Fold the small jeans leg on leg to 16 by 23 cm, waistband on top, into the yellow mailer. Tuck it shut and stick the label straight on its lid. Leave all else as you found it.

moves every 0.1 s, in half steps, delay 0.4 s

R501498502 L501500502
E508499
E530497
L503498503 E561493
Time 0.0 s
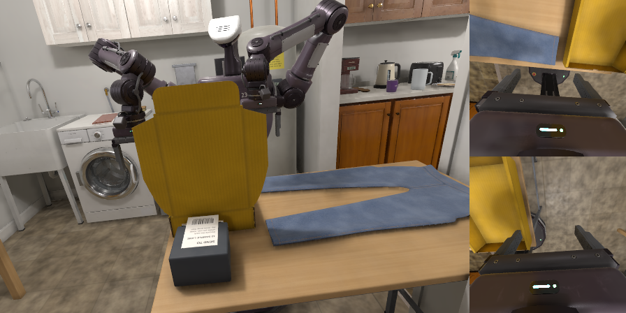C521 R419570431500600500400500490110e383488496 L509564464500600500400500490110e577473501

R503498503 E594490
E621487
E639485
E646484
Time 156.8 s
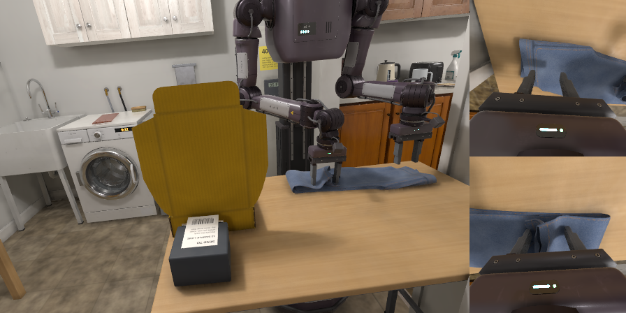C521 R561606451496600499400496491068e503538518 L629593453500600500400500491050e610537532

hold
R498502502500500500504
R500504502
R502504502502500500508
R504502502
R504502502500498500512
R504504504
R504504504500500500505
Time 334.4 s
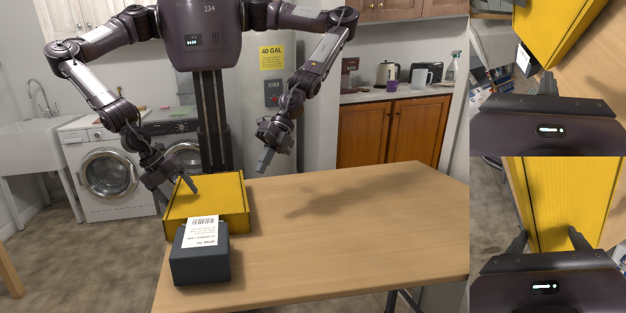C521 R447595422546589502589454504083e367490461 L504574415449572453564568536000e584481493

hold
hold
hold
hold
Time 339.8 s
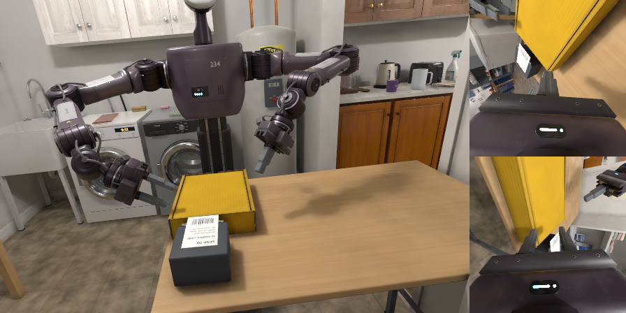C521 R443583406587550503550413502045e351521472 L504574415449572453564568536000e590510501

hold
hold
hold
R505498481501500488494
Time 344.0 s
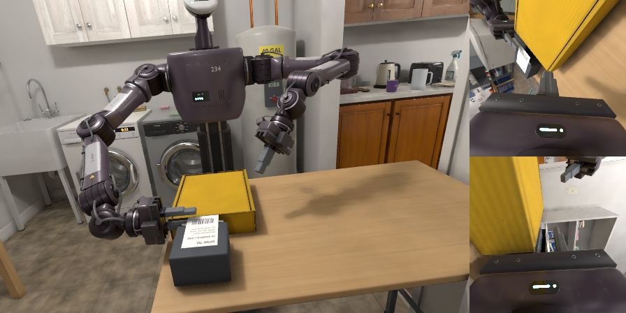C521 R462589389600500504500400500023e375547460 L504574415449572453564568536000e591513502

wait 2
R499498504
hold
R499498504498502500476
R500498502
R500498502500500500500
hold
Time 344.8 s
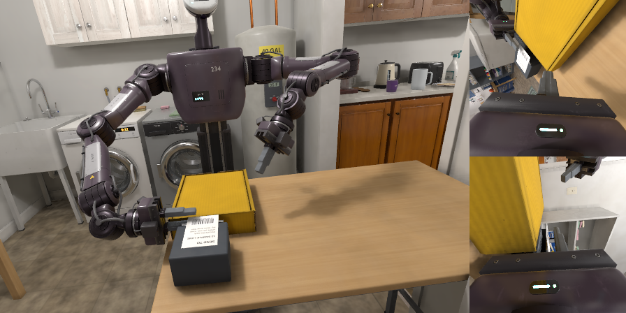C521 R462589389600500504500400500023e375547460 L504574415449572453564568536000e591513502

hold
hold
hold
hold
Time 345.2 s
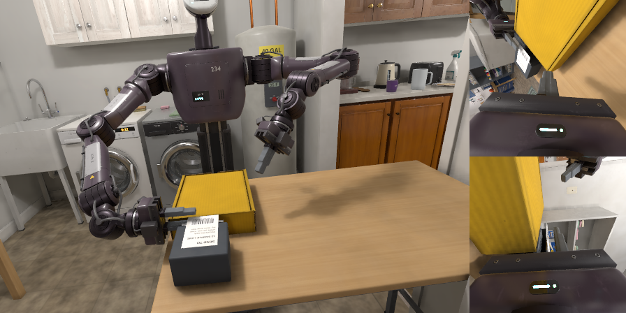C521 R462589389600500503500400500023e375548460 L504574415449572453564568536000e591513502

hold
R500494502506500500500
R500490502512500501500
R500488502512500501500
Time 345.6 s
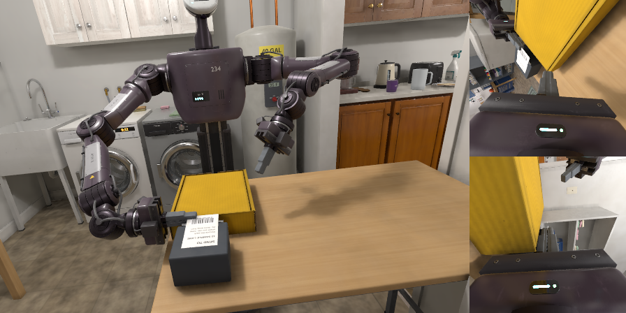C521 R462589389600500503500400500000e375547460 L504574415449572453564568536000e591513502

R500486502513498499500
R500486502515498500500
R500488502512500501500
R499492504506500500500
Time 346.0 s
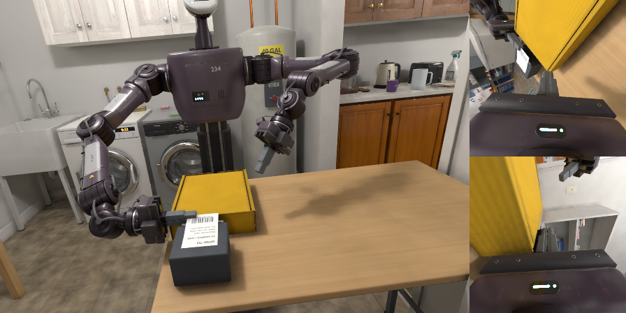C521 R462588389600500503500400495000e375547460 L504574415449572453564568536000e591513502

R499496504
hold
hold
R500494502504500501500
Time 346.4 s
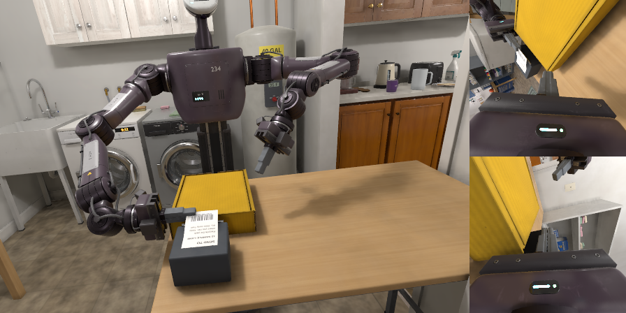C521 R462586388600500504501401486000e374547460 L504574415449572453564568536000e591513502

R500490500508500502500
R500486500508500502500
R500484500506500500500
R498484500506500500500
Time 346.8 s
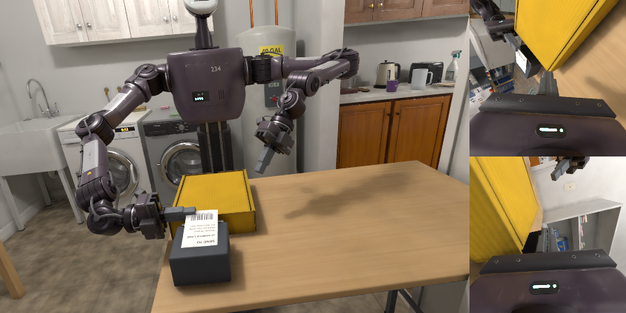C521 R462586389600500504500401485000e374547460 L504574415449572453564568536000e591513502

R500486500508500502500
R500484502
R500482502
R500482500
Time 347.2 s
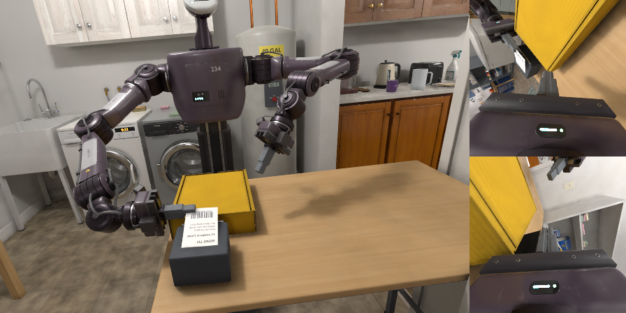C521 R462583388600500504501402479000e374546460 L504574415449572453564568536000e591513502

R500482502
R500482502
R500482502
R500488502
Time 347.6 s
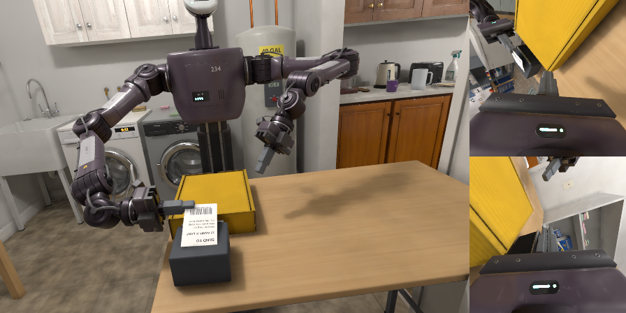C521 R462580388600501504502403476000e372545460 L504574415449572453564568536000e591513502

hold
hold
R500492502
R500486502499500498500
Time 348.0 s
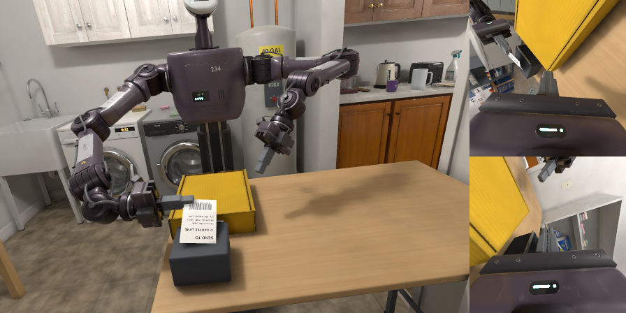C521 R463577387600501504502403476000e371544460 L504574415449572453564568536000e591513502

R500482502
R500484500498500500500
R500484500496500499500
R500484500
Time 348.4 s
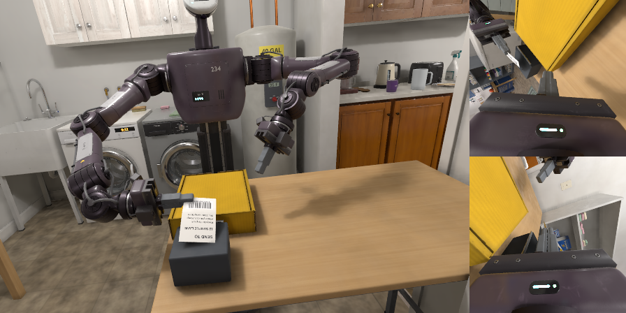C521 R462575387600501504502403476000e371544461 L504574415449572453564568536000e591513502

R500482500498500500500
R500484500498500500500
R500490502498500500500
hold
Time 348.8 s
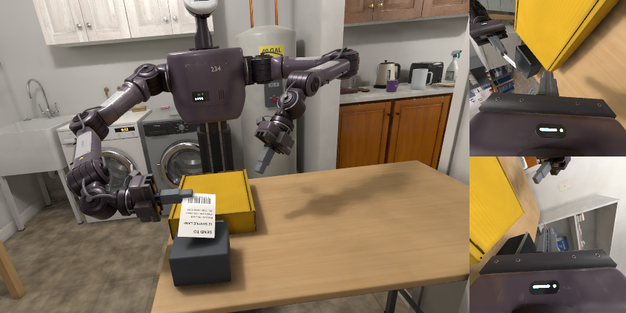C521 R463572387600500504501402478000e370543461 L504574415449572453564568536000e591513502

hold
hold
R497500530496500501500 L491502504503508497500
R496500559494500500500 L481506503506514491500
